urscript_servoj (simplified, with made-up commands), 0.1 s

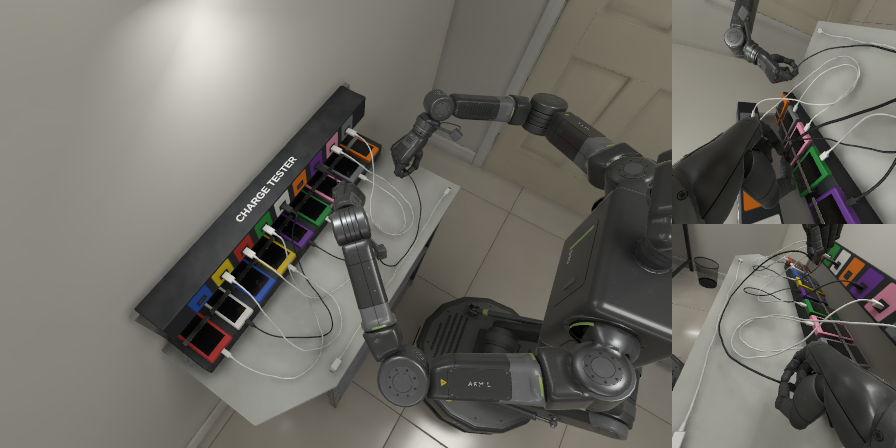R joints 64 49 -57 86 97 -69 -27, 515 -209 59, -15 11 -98, 54 84 1, 0, tips 17 39 106, 19 53 108, 7 45 63, -10 43 56, -22 42 51. L joints 76 27 -56 81 80 -65 -63, 616 54 178, 58 -5 -82, 10 99 1, 4, tips 18 -33 106, 18 -60 108, 7 -45 62, -10 -43 56, -22 -42 51. Torso joints 282. Base. Camera 376 510 1049, 22 -42 -88, -89 -46 -1
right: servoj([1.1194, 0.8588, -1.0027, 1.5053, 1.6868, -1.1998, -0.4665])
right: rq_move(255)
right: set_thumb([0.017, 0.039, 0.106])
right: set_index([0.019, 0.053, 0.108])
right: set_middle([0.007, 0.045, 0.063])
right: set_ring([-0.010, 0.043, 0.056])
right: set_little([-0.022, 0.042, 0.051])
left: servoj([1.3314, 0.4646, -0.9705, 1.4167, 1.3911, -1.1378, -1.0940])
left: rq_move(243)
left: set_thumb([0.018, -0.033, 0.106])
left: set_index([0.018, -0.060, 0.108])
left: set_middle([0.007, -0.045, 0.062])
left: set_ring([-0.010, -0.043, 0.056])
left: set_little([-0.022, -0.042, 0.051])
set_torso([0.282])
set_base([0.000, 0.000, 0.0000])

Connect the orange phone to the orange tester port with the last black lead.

right: servoj([1.1448, 0.8028, -0.9978, 1.3862, 1.7195, -1.2536, -0.5825])
right: set_thumb([0.019, 0.050, 0.100])
right: set_index([0.021, 0.043, 0.102])
right: set_ring([-0.011, 0.043, 0.056])
right: set_little([-0.021, 0.042, 0.051])
left: servoj([1.3739, 0.3769, -0.9584, 1.2154, 1.4393, -1.1459, -1.2477])
left: rq_move(255)
left: set_thumb([0.019, -0.043, 0.101])
left: set_index([0.020, -0.049, 0.102])
left: set_middle([0.007, -0.045, 0.063])
left: set_ring([-0.010, -0.043, 0.055])
set_base([0.000, 0.000, 0.0001])
